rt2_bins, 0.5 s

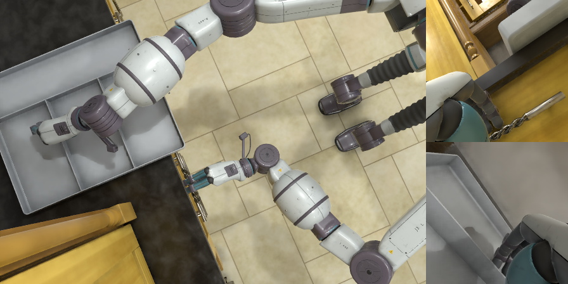R 1119 -304 935, 21 -41 -89, 97 0 23, 27, tips 21 35 153, 30 82 154, 6 83 154. L 831 6 793, 87 0 -50, -50 1 -87, 25, tips 22 -37 152, 30 -81 153, 6 -83 153. Camera 772 40 2196, -4 -9 -99, -92 40 0

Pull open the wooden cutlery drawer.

0 129 129 127 128 128 128 255 130 142 124 128 118 125 128 123 127 130 128 127 128 128 128 198 128 125 128 128 130 128 128 130 128
